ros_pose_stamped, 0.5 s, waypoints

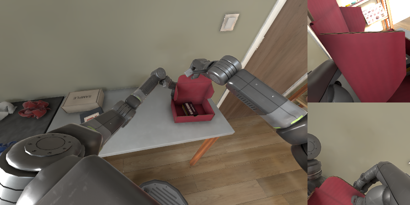R 598 136 1040, 32 23 -92, 74 54 40, 0, tips 15 40 124, 24 53 125, 7 53 125, -9 40 58, -21 40 52. L 606 174 841, -9 -30 -95, -65 74 -17, 71, tips 15 -4 125, 24 -89 126, 7 -90 126, -10 -40 66, -21 -39 60. Base. Head 31 45. Camera 84 44 1378, 57 37 -74, 52 -85 -2
right_pose: {position: {x: 0.5984, y: 0.1361, z: 1.0400}, orientation: {x: 0.446, y: 0.871, z: 0.181, w: 0.093}}
right_gripper: {position: 0.0000}
right_thumb: {thumb_x: 0.0150, thumb_y: 0.0403, thumb_z: 0.1239}
right_index: {index_x: 0.0241, index_y: 0.0532, index_z: 0.1255}
right_middle: {middle_x: 0.0067, middle_y: 0.0529, middle_z: 0.1254}
right_ring: {ring_x: -0.0094, ring_y: 0.0404, ring_z: 0.0577}
right_little: {little_x: -0.0210, little_y: 0.0398, little_z: 0.0524}
left_pose: {position: {x: 0.6065, y: 0.1745, z: 0.8407}, orientation: {x: 0.339, y: -0.928, z: 0.125, w: 0.097}}
left_gripper: {position: 0.0707}
left_thumb: {thumb_x: 0.0148, thumb_y: -0.0038, thumb_z: 0.1247}
left_index: {index_x: 0.0235, index_y: -0.0892, index_z: 0.1255}
left_middle: {middle_x: 0.0066, middle_y: -0.0897, middle_z: 0.1259}
left_ring: {ring_x: -0.0098, ring_y: -0.0398, ring_z: 0.0659}
left_little: {little_x: -0.0211, little_y: -0.0394, little_z: 0.0596}
base: {forward: 0.0000, left: 0.0000, turn_left: 0.000}
head: {pan: 0.547, tilt: 0.790}

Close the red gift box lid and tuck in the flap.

right_pose: {position: {x: 0.5843, y: 0.1270, z: 1.0294}, orientation: {x: 0.422, y: 0.823, z: 0.338, w: 0.173}}
right_gripper: {position: 0.0003}
right_thumb: {thumb_x: 0.0169, thumb_y: 0.0589, thumb_z: 0.1166}
right_index: {index_x: 0.0215, index_y: 0.0443, index_z: 0.1216}
right_middle: {middle_x: 0.0054, middle_y: 0.0421, middle_z: 0.1195}
right_ring: {ring_x: -0.0104, ring_y: 0.0414, ring_z: 0.0570}
right_little: {little_x: -0.0210, little_y: 0.0408, little_z: 0.0516}
left_pose: {position: {x: 0.6065, y: 0.1746, z: 0.8407}, orientation: {x: 0.339, y: -0.928, z: 0.125, w: 0.097}}
left_gripper: {position: 0.0711}
left_thumb: {thumb_x: 0.0149, thumb_y: -0.0034, thumb_z: 0.1247}
left_index: {index_x: 0.0235, index_y: -0.0894, index_z: 0.1255}
left_middle: {middle_x: 0.0066, middle_y: -0.0899, middle_z: 0.1259}
left_ring: {ring_x: -0.0098, ring_y: -0.0398, ring_z: 0.0658}
left_little: {little_x: -0.0218, little_y: -0.0395, little_z: 0.0592}
base: {forward: 0.0000, left: 0.0001, turn_left: 0.000}
head: {pan: 0.546, tilt: 0.790}
